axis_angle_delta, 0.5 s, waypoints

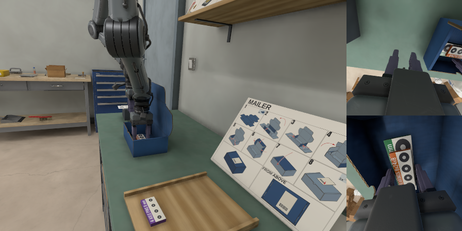R 149 22 34, 0 0 -100, 100 9 0, 53. L 130 231 112, 0 0 -100, 8 -100 0, 28. Base. Camera 5 -790 395, 33 90 -29, 94 -33 6

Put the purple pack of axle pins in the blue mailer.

right position: -0.1 0.0 4.6; rotation: -0.98 -0.10 0.19 0.2
left position: 0.0 0.0 0.0
base: 0.0 0.0 0.0
